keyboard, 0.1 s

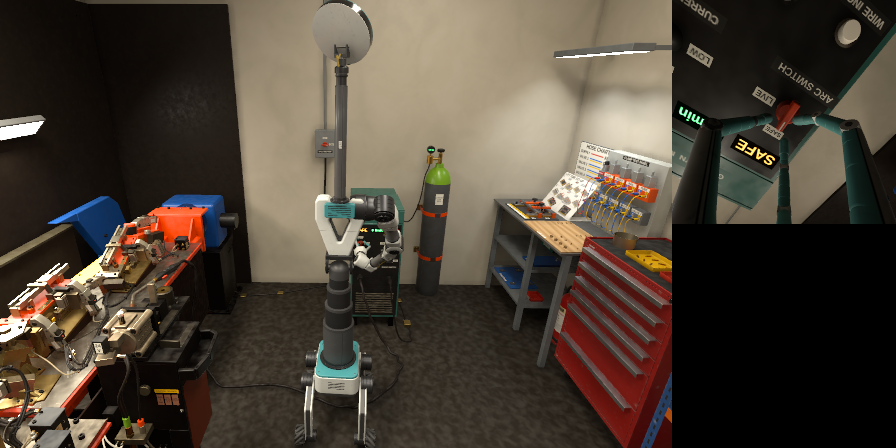R 172 1091 2445, 3 0 100, -100 6 3, 37, tips 0 -27 199, 19 11 197, -23 14 199. Base. Camera 1830, 0 36 93, 100 0 0

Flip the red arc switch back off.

> s3 z21
